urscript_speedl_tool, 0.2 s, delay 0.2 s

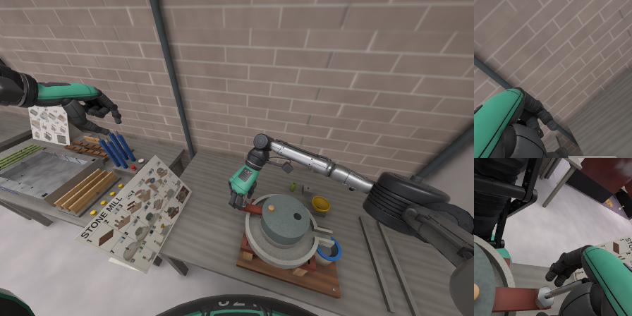R 25 496 319, 0 100 0, -70 0 -71, 42, tips 15 19 124, 24 75 126, 6 75 125, -10 40 66, -22 39 60. L -330 212 363, 11 97 23, -41 26 -88, 13, tips 15 -27 124, 15 -68 125, 7 -43 74, -10 -40 66, -22 -39 59. Base. Head 0 42. Camera 792, 0 67 74, 100 0 0

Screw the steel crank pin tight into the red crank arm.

speedl(in_tool([-0.002, -0.001, -0.004, -0.02, -0.03, -0.60]), a=5) # right
rq_move(144) # right
set_thumb([0.000, 0.000, 0.000]) # right
set_index([0.000, 0.000, 0.000]) # right
set_middle([0.000, 0.000, 0.000]) # right
set_ring([0.000, 0.000, 0.000]) # right
set_little([0.000, 0.000, 0.000]) # right
speedl(in_tool([0.000, 0.000, 0.000, 0.00, 0.00, 0.00]), a=5) # left
rq_move(219) # left
set_thumb([0.000, 0.000, 0.000]) # left
set_index([0.000, 0.000, 0.000]) # left
set_middle([0.000, 0.000, 0.000]) # left
set_ring([0.000, 0.000, 0.000]) # left
set_little([0.000, 0.000, 0.000]) # left
set_base([0.000, 0.000, 0.00])
set_head([0.00, 0.00])
